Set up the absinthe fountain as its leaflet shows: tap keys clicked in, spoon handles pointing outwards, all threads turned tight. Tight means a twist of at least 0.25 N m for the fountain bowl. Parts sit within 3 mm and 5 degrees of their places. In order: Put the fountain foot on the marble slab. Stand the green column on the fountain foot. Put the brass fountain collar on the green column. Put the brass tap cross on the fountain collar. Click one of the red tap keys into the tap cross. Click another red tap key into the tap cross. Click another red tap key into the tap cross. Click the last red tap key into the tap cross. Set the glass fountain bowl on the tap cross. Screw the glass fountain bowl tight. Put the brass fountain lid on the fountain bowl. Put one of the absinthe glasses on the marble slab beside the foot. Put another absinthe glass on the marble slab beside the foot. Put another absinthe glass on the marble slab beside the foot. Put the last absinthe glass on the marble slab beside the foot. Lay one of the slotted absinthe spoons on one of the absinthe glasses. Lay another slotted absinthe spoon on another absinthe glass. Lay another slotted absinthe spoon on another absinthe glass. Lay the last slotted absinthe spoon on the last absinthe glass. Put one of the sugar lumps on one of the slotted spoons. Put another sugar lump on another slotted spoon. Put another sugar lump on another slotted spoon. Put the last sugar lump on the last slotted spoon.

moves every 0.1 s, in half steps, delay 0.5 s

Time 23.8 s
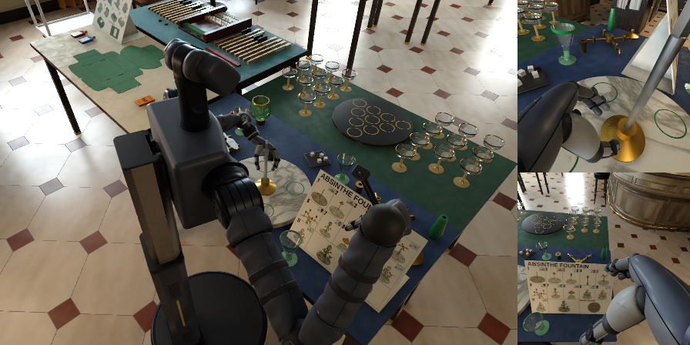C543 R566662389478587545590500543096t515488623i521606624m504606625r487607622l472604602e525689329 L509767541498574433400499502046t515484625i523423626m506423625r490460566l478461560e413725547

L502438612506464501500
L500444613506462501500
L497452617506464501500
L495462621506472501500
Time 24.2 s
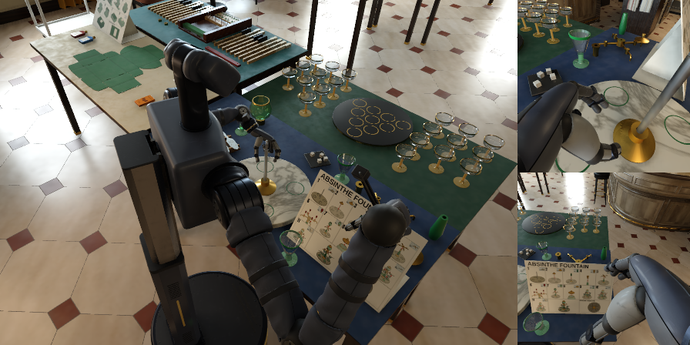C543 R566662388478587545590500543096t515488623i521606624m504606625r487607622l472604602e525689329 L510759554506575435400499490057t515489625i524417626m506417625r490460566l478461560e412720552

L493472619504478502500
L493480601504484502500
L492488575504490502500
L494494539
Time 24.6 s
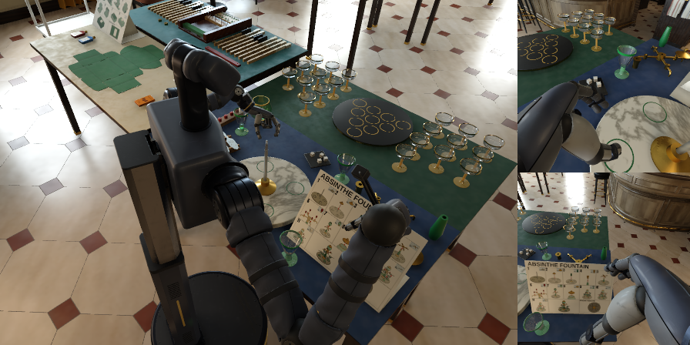C543 R566662389478587545590500543096t515488623i521606624m504606625r487607622l472604602e525689329 L511747575520578440405499468058t515490625i524417626m506417625r490460566l478461560e411715556

L499498510502498500500
L500500500
hold
B500500499
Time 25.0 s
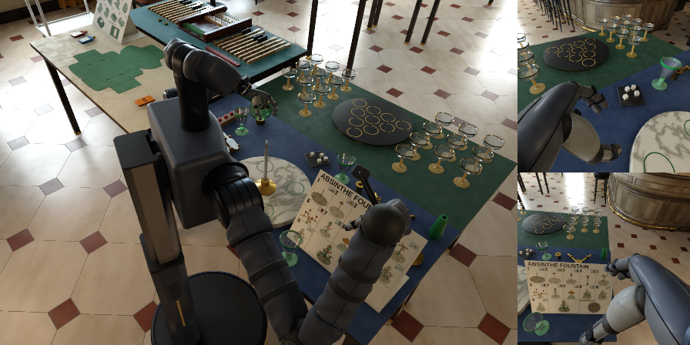C543 R566662389478587545590500543096t515488623i521606624m504606625r487607622l472604602e525689329 L510741600529580447413500451058t515490625i524417626m506417625r490460566l478461560e416710563

B499500491
B497500476
L502498498 B494500459
R497500494 B492500446
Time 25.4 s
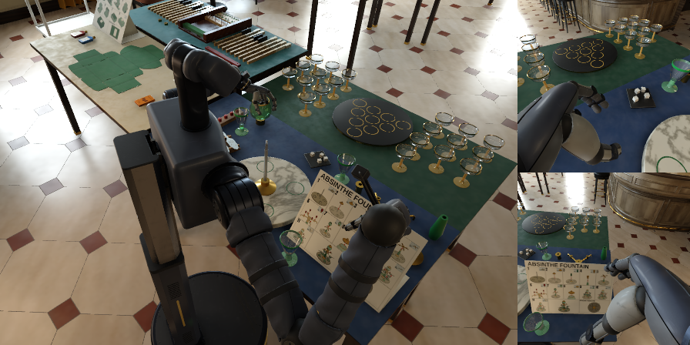C543 R566662388478587545590500543096t515488623i521606624m504606625r487607622l472604602e525689329 L510740606530581449414500449058t515490625i524417626m506417625r490460566l478461560e417709564

L502498496 B491500436
R498500496 B491501432
B491501432
L500500500 B491501438
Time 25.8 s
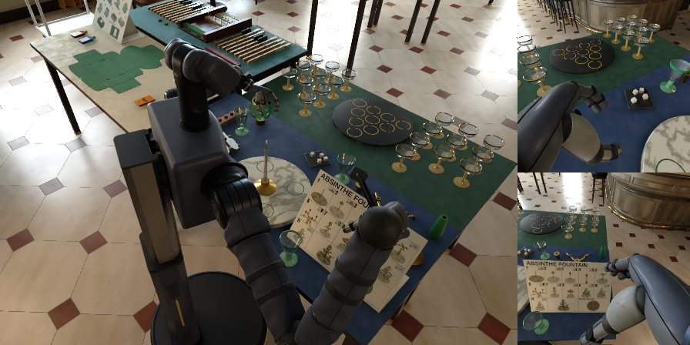C543 R564662385479587545591501541096t515488623i521606624m504606625r487607622l472604602e521689327 L514740604528581448412500452058t515490625i524417626m506417625r490460566l478461560e421709565

B492500447
B494500461
R500500504 L498500502 B497500477
B500500490
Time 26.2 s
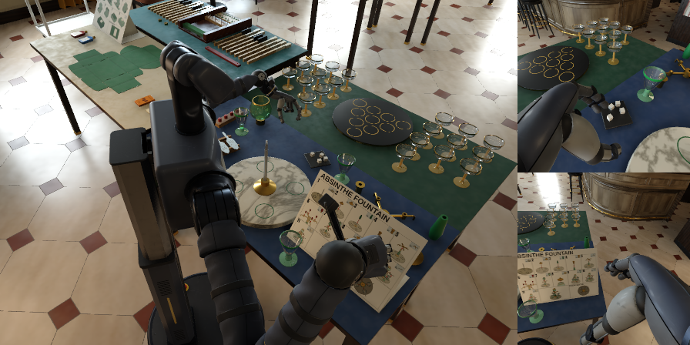C543 R548662363488587549597500524096t515488623i521606624m504606625r487607622l472604602e496690314 L539740587519581444405500469058t515490625i524417626m506417625r490460566l478461560e440709567

R505500506 L501502506 B507500489
L500502504 B516500476
R506502497 L504502498 B524499461
R507504493 L507502493 B532499448
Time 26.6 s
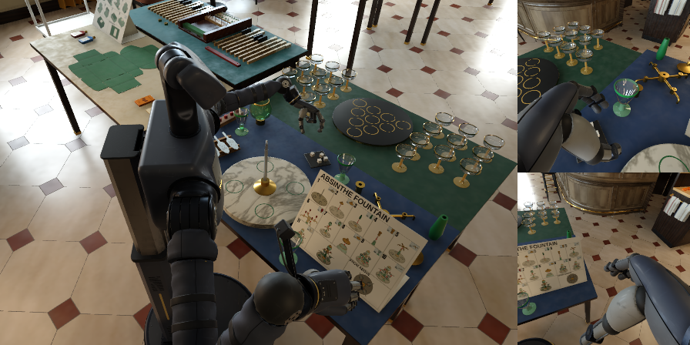C543 R530662347496586550600500508096t515488623i521606624m504606625r487607622l472604602e472690307 L558740569509581442401500485058t515490625i524417626m506417625r490460566l478461560e457709565

B538498439
L504500498 B542497431
R500500498 B545497427
B546497429
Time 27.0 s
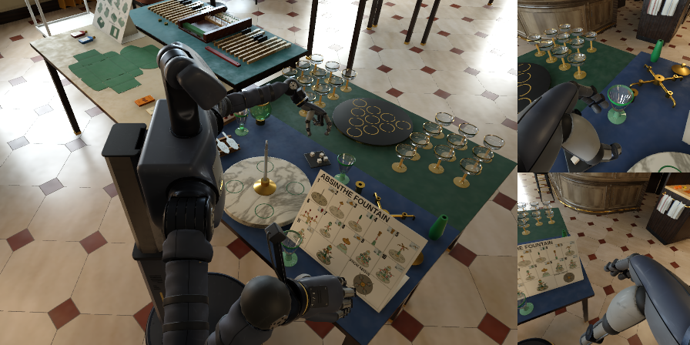C543 R528661344499587550600500503096t515488623i521606624m504606625r487607622l472604602e468690306 L567740565507581441401501489058t515490625i524417626m506417625r490460566l478461560e466709565

B544497431
B540498435
L498498498500500500500 B535498444
B528499455
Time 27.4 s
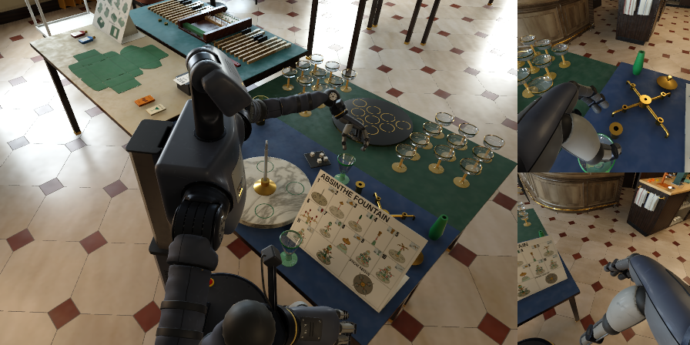C543 R526662329507587549599500485096t515488623i521606624m504606625r487607622l472604602e459690303 L603740539496581441400500507058t515490625i524417626m506417625r490460566l478461560e504709558

R496498504 L496498502 B519499468
L497498506 B510499484
R499498506 L495498509
hold
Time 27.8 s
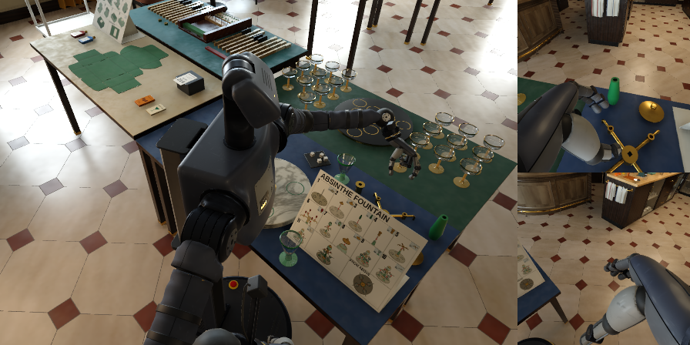C543 R521662313517587547594501465096t515488623i521606624m504606625r487607622l472604602e450690301 L640740502483581443404500528058t515490625i524417626m506417625r490460566l478461560e546709541

hold
hold
L502500498
R500500498
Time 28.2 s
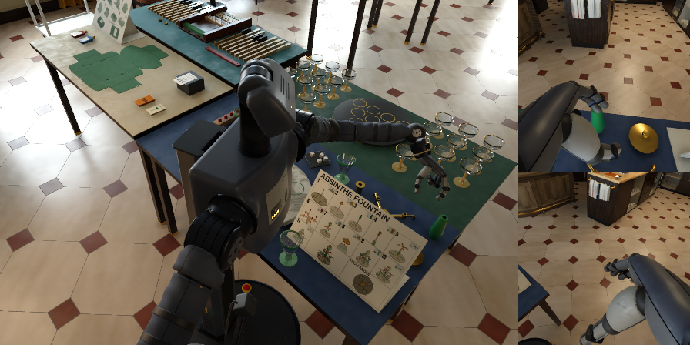C543 R516662305522586545589501455096t515488623i521606624m504606625r487607622l472604602e444690301 L654740481477581446407500538058t515490625i524417626m506417625r490460566l478461560e565709530

hold
hold
hold
hold
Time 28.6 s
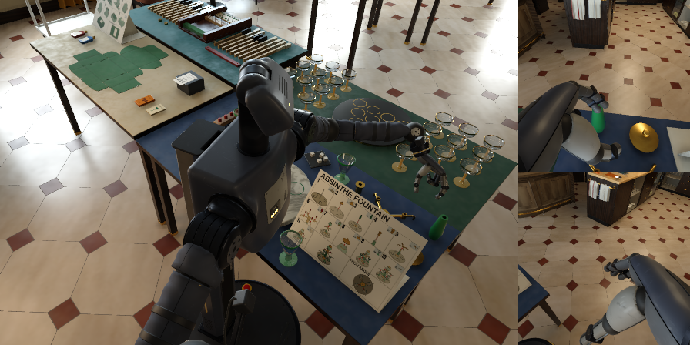C543 R516662306522587545589500455096t515488623i521606624m504606625r487607622l472604602e445690301 L653740483478581445407500537058t515490625i524417626m506417625r490460566l478461560e564709530

L518516498500490500500 B500500500
L540534496502478500500
L560552494502466500500
L570562492502458498500
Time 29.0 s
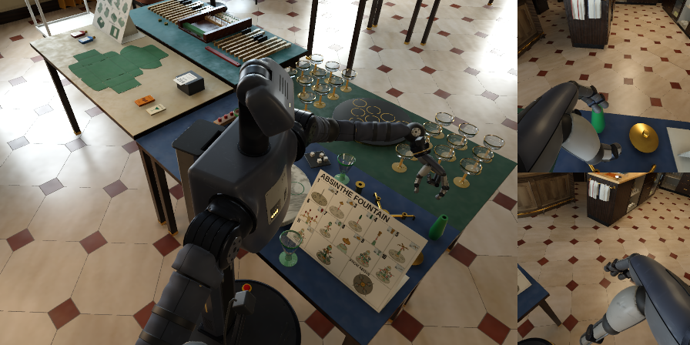C543 R516662306522587545589500455096t515488623i521606624m504606625r487607622l472604602e444690301 L654740483478581445407500537058t515490625i524417626m506417625r490460566l478461560e564709530

L564556493502462498500
L550542495502470500500
L528522497502482500500
hold
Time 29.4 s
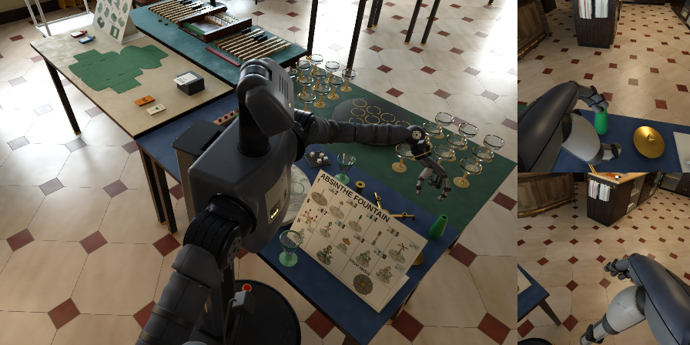C543 R516662306522587545589500455096t515488623i521606624m504606625r487607622l472604602e444690301 L658743482482581444405500530058t515490625i524417626m506417625r490460566l478461560e566710528

hold
hold
L501518492
L502538484
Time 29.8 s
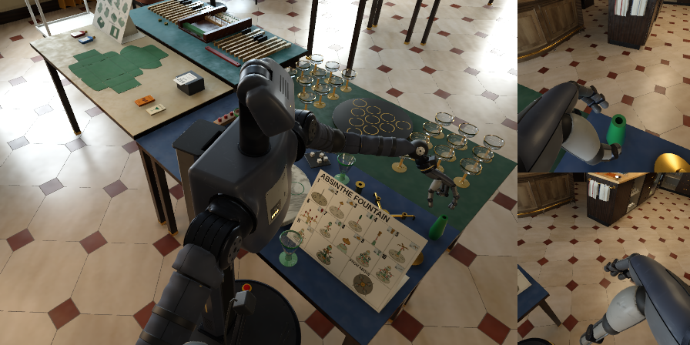C543 R516662306522587545589500455096t515488623i521606624m504606625r487607622l472604602e444690301 L671755481497582442400499505058t515490625i524417626m506417625r490460566l478461560e570714521

L501554476
L501560474
L499554476
L500542482t500494500i500504500m500504500
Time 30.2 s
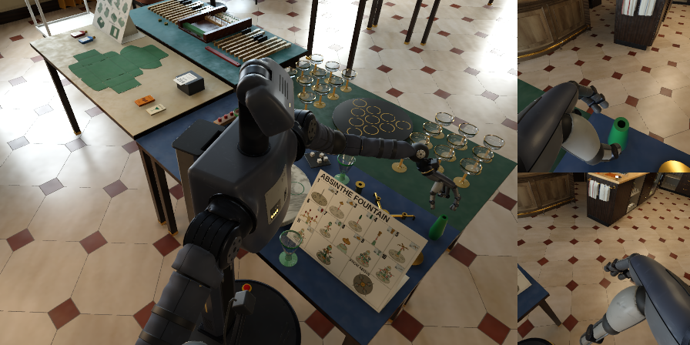C543 R516662306522587545589500455096t515488623i521606624m504606625r487607622l472604602e444690301 L672756481499582443400500502058t515490625i524417626m506417625r490460566l478461560e570715520

L501524490502498498500t500487500i500512500m500512500
L500510496t500487500m500512500
Lt500489500i500513500m500512500
Lt500499500i500502500m500501500
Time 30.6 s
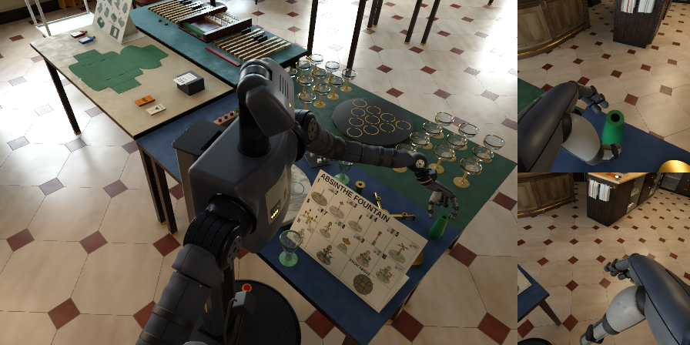C543 R516662306522587545589500455096t515488623i521606624m504606625r487607622l472604602e444690301 L673766476499582443400500502058t515490625i524417626m506417625r490460566l478461560e571719515

L500500500t500496499i500502499m500502499r500500499l500500499
Lt501489497i499504498m500504498r500500497l501500497
Lt501484496i499508498m500508497
Lt501486496r500500497l501499497
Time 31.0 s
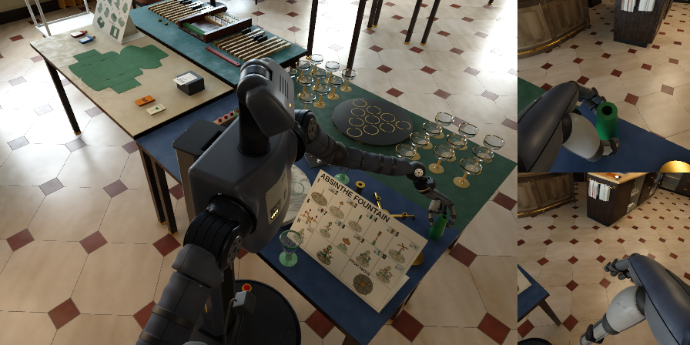C543 R516662306522587545589500455096t515488623i521606624m504606625r487607622l472604602e444690301 L673772473500582443400500501038t515479625i524426626m506427625r490460566l478461560e571721511

Lt501485496i499509498m499510497r500500497l501499497
hold
Lr500500497l500500498
Lm500509498l500500498
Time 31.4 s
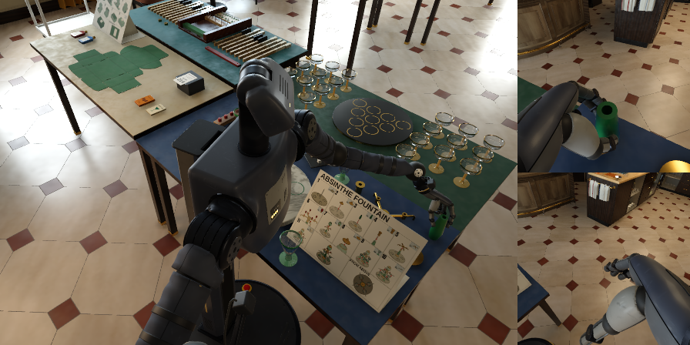C543 R516662306522587545589500455096t515488623i521606624m504606625r487607622l472604602e444690301 L673773473500582443400501501031t516476624i524430625m506429625r490460564l479461558e571721511

Lr500499497l500500498
L500498500
L500492500r500499498l500499498
L498482500
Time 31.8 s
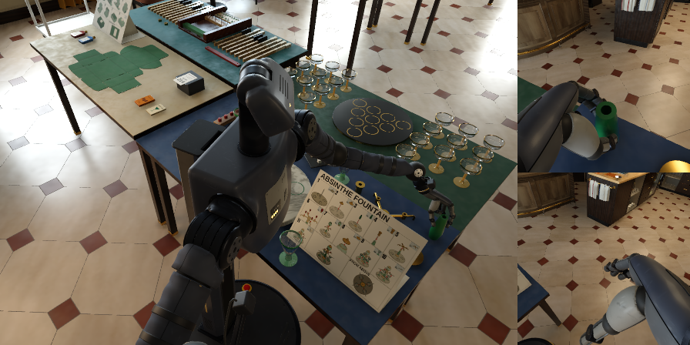C543 R516662306522587545589500455096t515488623i521606624m504606625r487607622l472604602e444690301 L673772473500582443400501501030t516475624i524431625m506430625r490460561l479460555e571721511

L500466500
L500456500r499499499l500499499
L500456500
L498468500
L500482500
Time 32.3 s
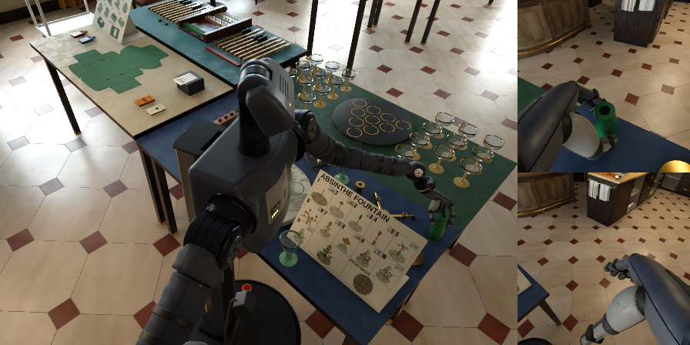C543 R516662306522587545589500455096t515488623i521606624m504606625r487607622l472604602e444690301 L673771473500582443400500501030t515476624i524431625m506430625r490459557l479459551e570721512

hold
hold
hold
L481484492500506500500
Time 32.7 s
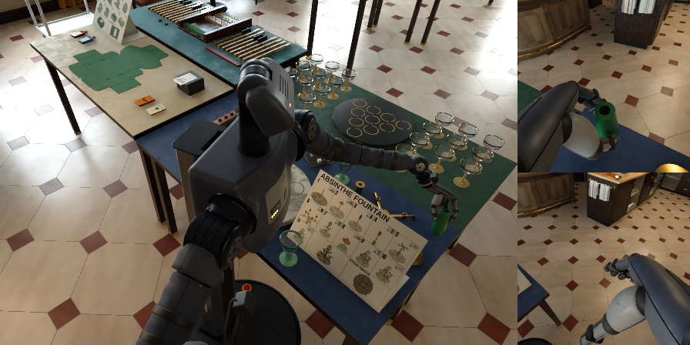C543 R516662306522587545589500455096t515488623i521606624m504606625r487607622l472604602e444690301 L673764474500582443400501501030t515476624i524431625m506430625r490458556l478458551e570719515

L462468480500512500500
L442452470500516500500
L430442463500520500500
L425438460500522500500
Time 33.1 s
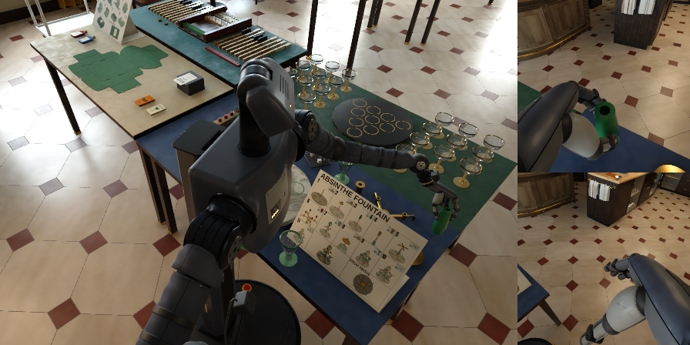C543 R516662306522587545589500455096t515488623i521606624m504606625r487607622l472604602e444690301 L673763473500582443400501501030t515476624i524431625m506430625r490458556l478458551e570719516

L423438460500524500500
L425438460500524500500
L425438460500524500500
L423438458500524500500
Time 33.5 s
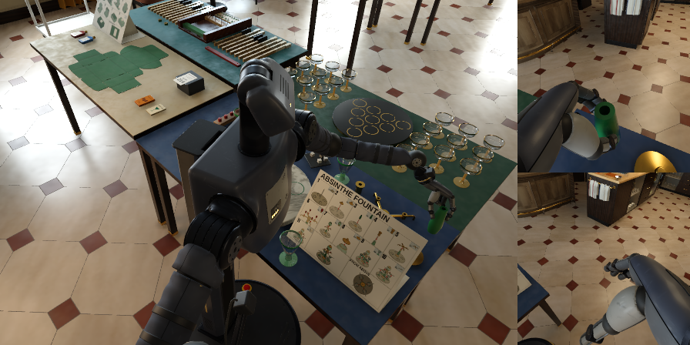C543 R516662306522587545589500455096t515488623i521606624m504606625r487607622l472604602e444690301 L664755469495582444401501510030t515476624i524431625m506430625r490458556l478458551e566718520

L425438460500522500500
L438448466500518500500
L455462477500514502500
L476480486
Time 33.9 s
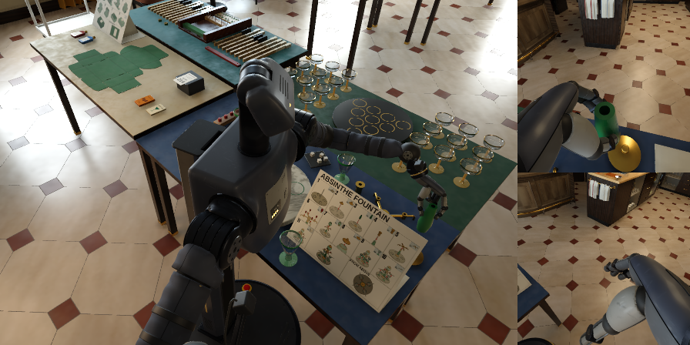C543 R516662306522587545589500455096t515488623i521606624m504606625r487607622l472604602e444690301 L647742460486583446404501527030t515476624i524431625m506430625r490458556l478458551e560714528

L494492497
hold
hold
L498498500500502500500 B500500501
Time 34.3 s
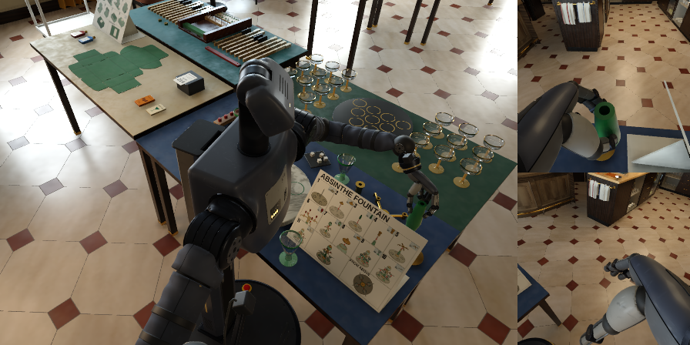C543 R516662306522587545589500455096t515488623i521606624m504606625r487607622l472604602e444690301 L631730452478583449409501541030t515476624i524431625m506430625r490458556l478458551e558709534

B495500507
B487500520
B479499534
R493496507 L495496507 B471499547
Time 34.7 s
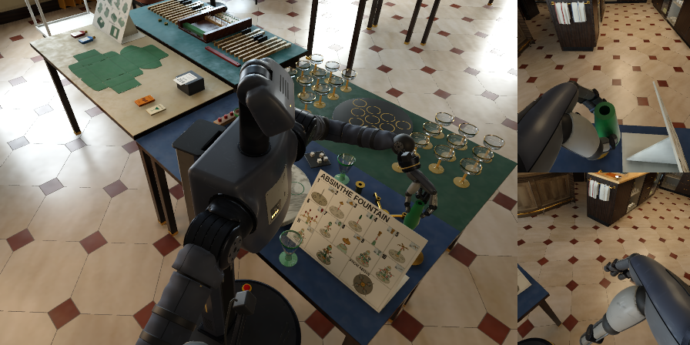C543 R516662306522587545589500455096t515488623i521606624m504606625r487607622l472604602e444690301 L630729451477583449409501542030t515476624i524431625m506430625r490458556l478458551e558709534

R497496506 L495496509 B464498556
L496496504500498498500 B458498564
B455497571
L496498498 B454497573
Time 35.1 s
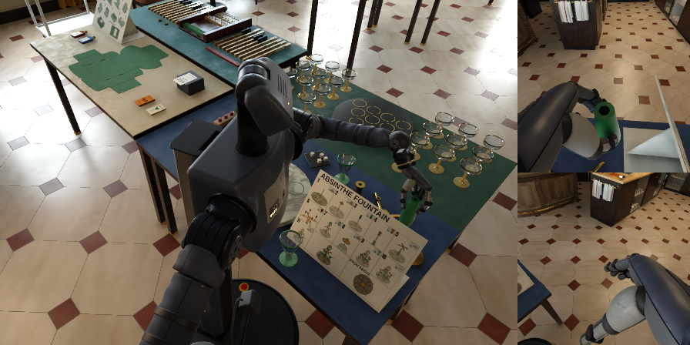C543 R519662308520586546591501459096t515488623i521606624m504606625r487607622l472604602e446690301 L627729458478583449408500539030t515476624i524431625m506430625r490458556l478458551e553709537

B454497573
Lt500485496m500509496r500499500 B456497569
R500502498 B460498564
B465498554
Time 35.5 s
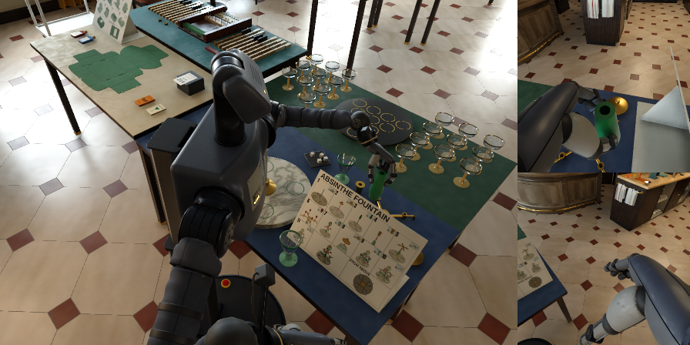C543 R526662325510587549598500479096t515488623i521606624m504606625r487607622l472604602e456689302 L600729494490583445402501519030t515476624i524431625m506430625r490458556l478458551e509709556

B472499543
R502502496 L504498498 B481499531
L506498497 B490499516
R506502497 B498500508
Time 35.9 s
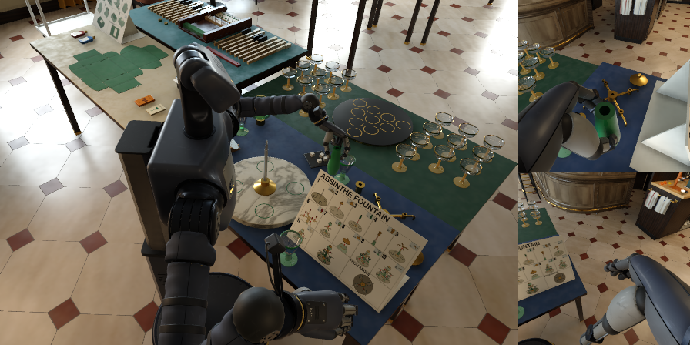C543 R529661342500587550600500500096t515488623i521606624m504606625r487607622l472604602e466689306 L566729523502583445400501497030t515476624i524432625m506430625r490458556l478458551e464709564

L506500497 B504500511
B509500525
L500500502 B513500539
B516500550
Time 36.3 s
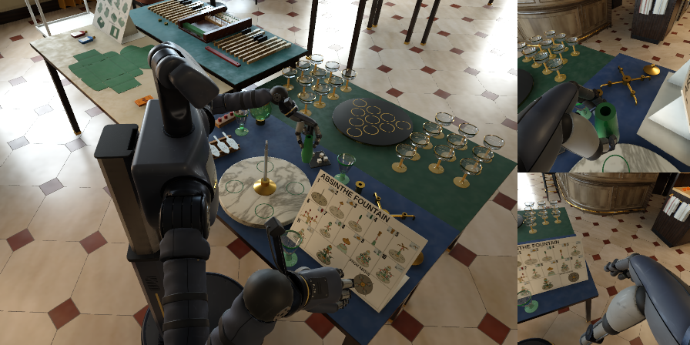C543 R528662350495587550600500509096t515488623i521606624m504606625r487607622l472604602e470689308 L548729534508583445401501488030t515476624i524432625m506430625r490457556l478458551e445709565

B519501560
R502500504 L500500502 B522501568
L498500502 B524501573
B525502577
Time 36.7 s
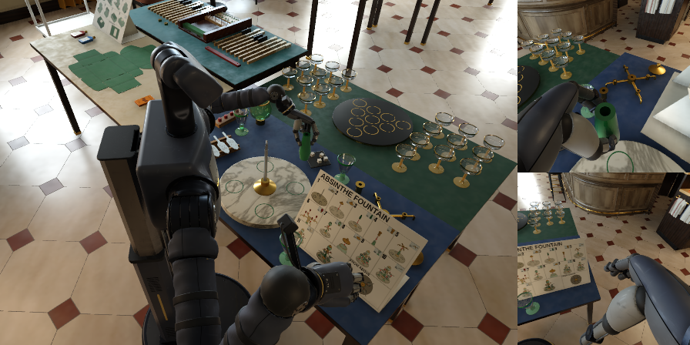C543 R535662354493586550599500514096t515488623i521606624m504606625r487607622l472604602e476690309 L547729538510583446401501483030t515476624i524432625m506430625r490457556l478458551e441709566

Lt502484496i499506499 B526502580
B526502578
B525502575
B523502571
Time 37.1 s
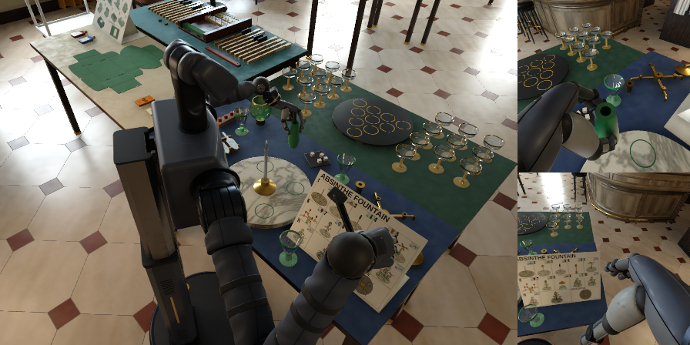C543 R557662374484587548595500531096t515488623i521606624m504606625r487607622l472604602e505689319 L536729558520583448406501466030t515476624i524432625m506430625r490457556l478458551e428709566

B521501562
B518501552
L500496498 B514501542
B510501531
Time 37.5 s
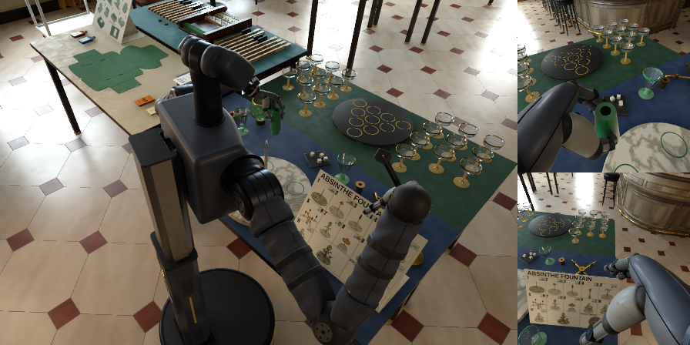C543 R580662406474587542585500552096t515488623i521606624m504606625r487607622l472604602e542689339 L517729580531583454416501445030t515476624i523432625m506430625r490457556l478458551e410709562

R497498494 L500496498 B506500517
R497498492 L502498496
hold
hold
